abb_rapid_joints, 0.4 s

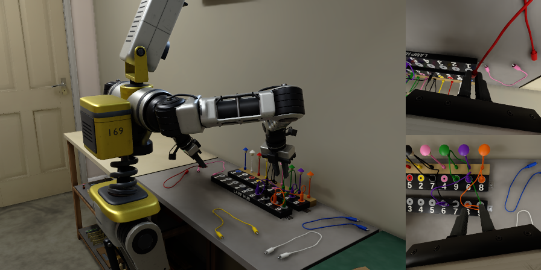R joints 104 45 -123 106 76 -51 51, 499 -193 153, 34 9 -94, 27 -96 0, 25. L joints 78 58 -116 129 22 -60 -93, 406 192 91, 57 -10 -82, 17 99 0, 10. Torso joints 472. Base. Camera -415 -1078 643, 53 81 -27, 84 -55 -1
T_ROB_R: MoveAbsJ [103.9,44.9,-123.2,105.5,76.2,-50.8,50.5], vmax, fine, tool0;
T_ROB_R: g_MoveTo 24.6;
T_ROB_L: MoveAbsJ [78.2,58.0,-115.9,129.0,21.9,-59.6,-93.1], vmax, fine, tool0;
T_ROB_L: g_MoveTo 9.8;
Set_torso [471.8];
Set_base [0.0,0.0,0.0];

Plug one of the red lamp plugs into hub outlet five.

T_ROB_R: MoveAbsJ [112.3,55.2,-124.6,115.4,90.3,-62.8,30.3], vmax, fine, tool0;
T_ROB_L: MoveAbsJ [78.3,47.0,-109.8,126.5,37.4,-75.2,-81.4], vmax, fine, tool0;
T_ROB_L: g_MoveTo 0.0;
Set_torso [473.3];
